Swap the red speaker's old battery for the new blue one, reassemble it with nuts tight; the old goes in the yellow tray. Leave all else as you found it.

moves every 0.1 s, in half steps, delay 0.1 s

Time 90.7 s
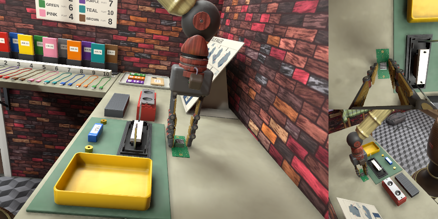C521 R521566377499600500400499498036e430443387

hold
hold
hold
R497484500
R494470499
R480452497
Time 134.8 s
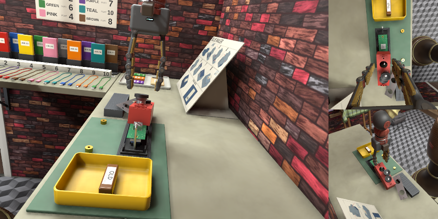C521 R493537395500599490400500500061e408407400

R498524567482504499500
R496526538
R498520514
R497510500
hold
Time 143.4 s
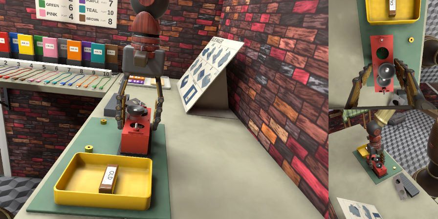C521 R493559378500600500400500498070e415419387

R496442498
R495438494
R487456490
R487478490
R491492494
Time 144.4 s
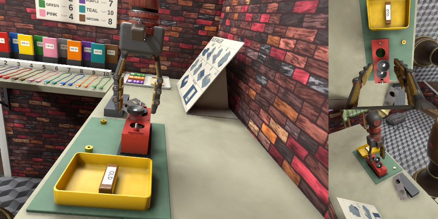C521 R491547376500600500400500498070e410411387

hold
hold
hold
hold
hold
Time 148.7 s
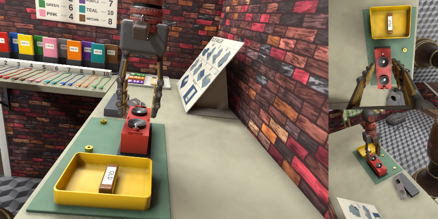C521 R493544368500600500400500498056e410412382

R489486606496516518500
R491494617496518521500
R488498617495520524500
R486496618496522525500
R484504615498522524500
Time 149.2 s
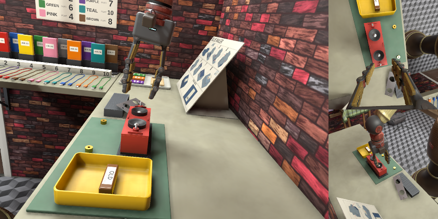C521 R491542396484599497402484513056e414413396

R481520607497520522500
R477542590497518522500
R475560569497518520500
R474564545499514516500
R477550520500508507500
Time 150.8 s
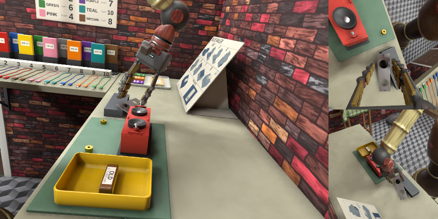C521 R483560421463593499412465532056e425432411

R492512499
R496504498
hold
hold
hold
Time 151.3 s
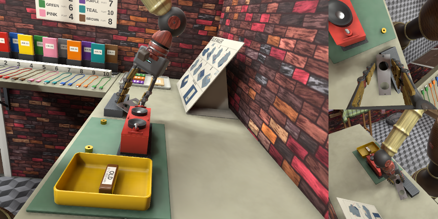C521 R482563421463593499412465532050e425433411

hold
R497496500
hold
hold
R500488500
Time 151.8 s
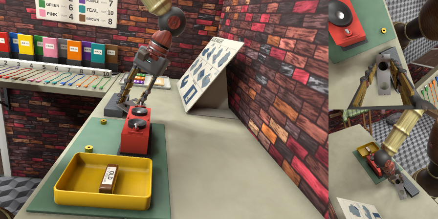C521 R482563421463593499412465532044e425433411

R504480499
R510466500502496493500
R513456498503490488500
R519440498504484482500
R523432498504480479500
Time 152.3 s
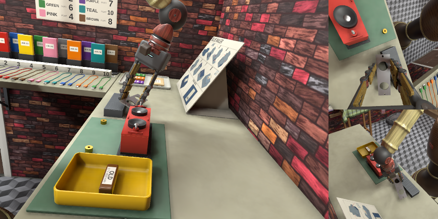C521 R484558421467594499410468529044e423429411

R526434485504480479500
R524442465504480479500
R517460437505478476500
R511476419505476474500
R505488406506478475500
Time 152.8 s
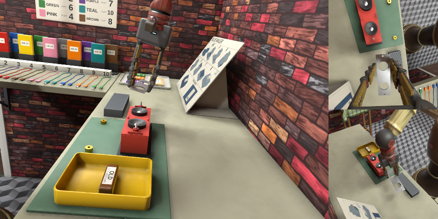C521 R490544415485599498402486511044e414415407

R504492402504482479500
R503496400502488486500
R503496400
R504496402
R504496402
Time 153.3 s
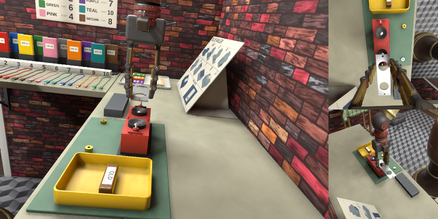C521 R492543390500600501400500497044e408409394

R502498406
R499500413
R499506436
R499510458
R498510481
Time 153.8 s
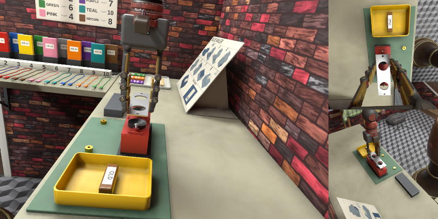C521 R493544368500600501400500497044e410411383

hold
hold
hold
hold
hold
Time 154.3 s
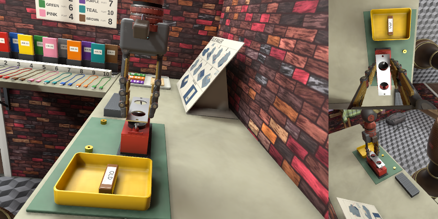C521 R493545366500600500400500497044e410412382

R497502500
R497504500
R496510501
R497512500502502499500
R497514500
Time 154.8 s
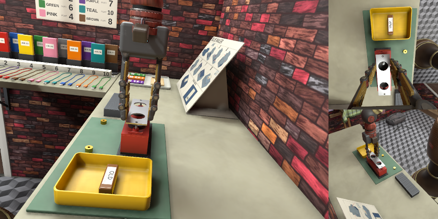C521 R493547366500600500400500498044e411413382

R498512497500500500500
R499506498
R497502500
hold
hold
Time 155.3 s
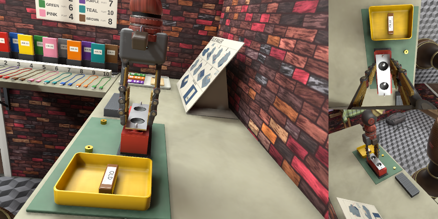C521 R493550366500600500400500498044e412415381

R497500500502500499516
hold
hold
R497502500501500502500
hold
hold
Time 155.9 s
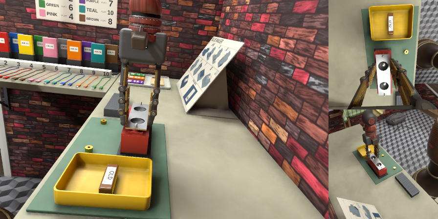C521 R493550366500600500400500498044e412415381

hold
hold
hold
hold
R497492500
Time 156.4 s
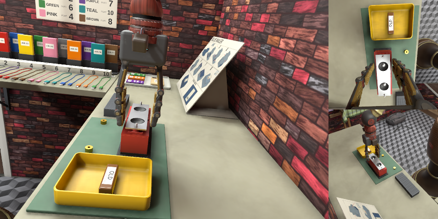C521 R493551366500600500400500498060e412415381

R497488500
R497480500
R496472498
R489462496500500500472
R478456491
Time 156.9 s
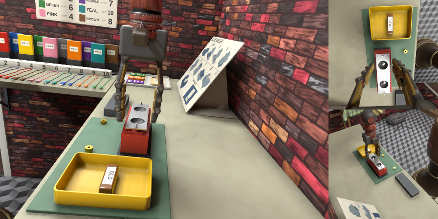C521 R493547366500600500400500498060e411413381

R455466484
R431486475
R414508469
R414524469
R427540473500500500500
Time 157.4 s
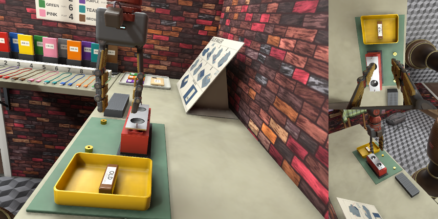C521 R481543361500600500400500498050e402405380

R446556481
R466558488
R484552495
R493534498
R496520501
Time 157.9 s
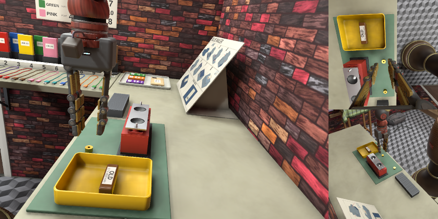C521 R469556357500600500400500498032e402408376

R497510500
hold
R499500498
hold
hold
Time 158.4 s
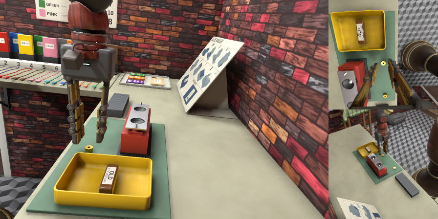C521 R469560357500600500400500498032e403410376

hold
R496508498
R496520498
R496526498
R499520498500500500475
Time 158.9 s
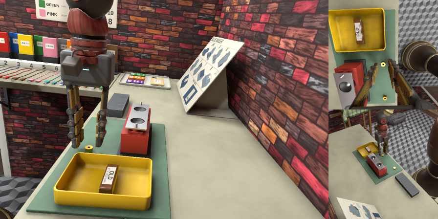C521 R469563357500600500400500498032e404412375

R497512500
R496504501
hold
hold
hold
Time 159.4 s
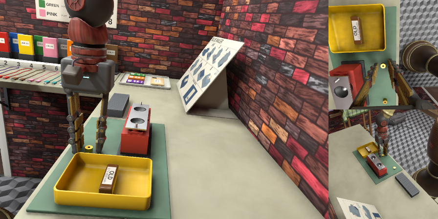C521 R468565357500600500400500498032e406414375

R499498498
hold
hold
hold
hold
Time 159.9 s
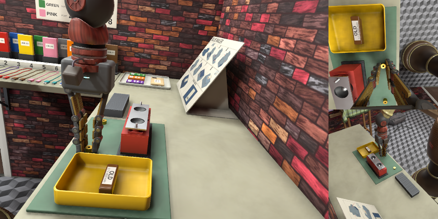C521 R469566357500600500400500498015e406414375

R497492500
R497488500
R502472499500496500500
R504458499500490500500
R517438500502476499500
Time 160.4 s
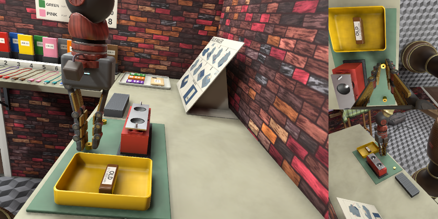C521 R469562357500600500400500496014e405413375

R526428501502462499500
R542422499500448500500
R548430501500436500500
R558444501500424500500
R563458500500418500500
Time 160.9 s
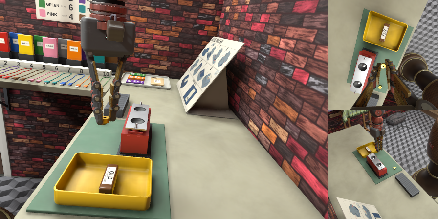C521 R478545357500600500411500455014e402406377

R563470500500418500500
R557482502502426499500
R540500503502444499500
R523512500502464499500
R509516498499482498500
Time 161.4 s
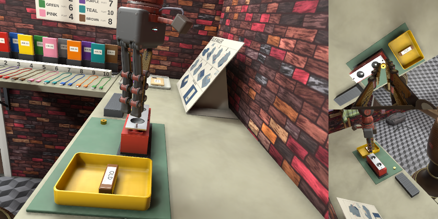C521 R492542358499600501453500412014e409411378

R500512497
R497506500
hold
R497498500
hold
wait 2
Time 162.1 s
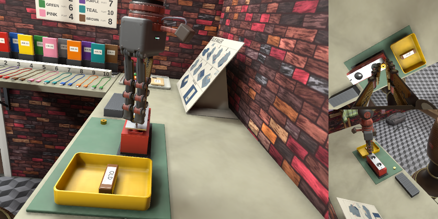C521 R493545358500600500457500410014e410413378

R498500497
R498504497
R498510497
R499512498
R497510500
hold
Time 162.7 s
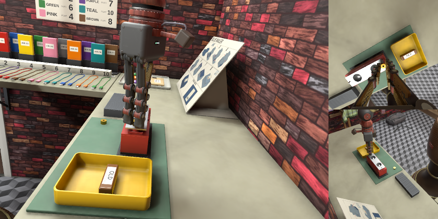C521 R494547358500600500457500410014e411415377

R496502498
hold
hold
R496502498500544500500
R496502498500588500500
R496502498500610500500
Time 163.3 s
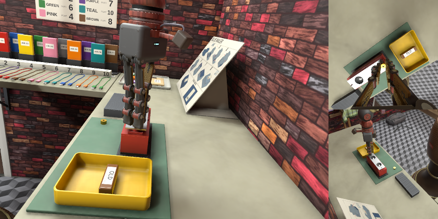C521 R494547358500600500441500419014e412415377

R496502498500610500500
R497502500500612500500
R497502500500612500500
R497502500500612500500
R497502500500612500500
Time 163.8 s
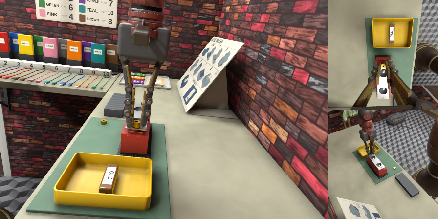C521 R493547358500600500400500503014e411415377

R497502500500612500500
R499502498500612500500
R499502498500612500500
R499502498498612501500
R499502498498612501500
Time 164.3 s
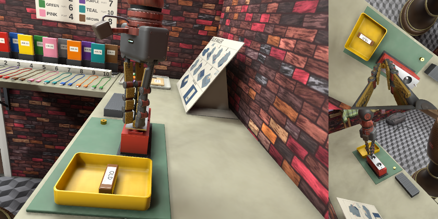C521 R493547358500600500447500585014e411415377

R499502498499612498500
R499502498499612498500
R499502498499612498500
R500502497500614500500
R500502497500614500500
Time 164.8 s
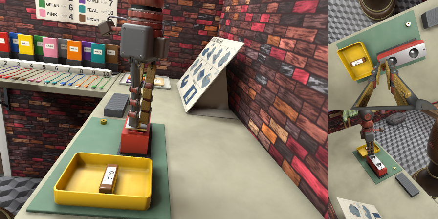C521 R493547358500600500540500592014e411415377

R499502496497612500500
R499502496497612500500
R499502496499612498500
R499502496500612500500
R498502497500612500500
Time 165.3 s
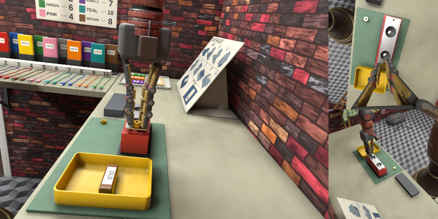C521 R493547358500600500598500517014e412415378

R498502497498612501500
R496502495498612501500
R496502495498612501500
R496502495500612500500
R496502495500612500500
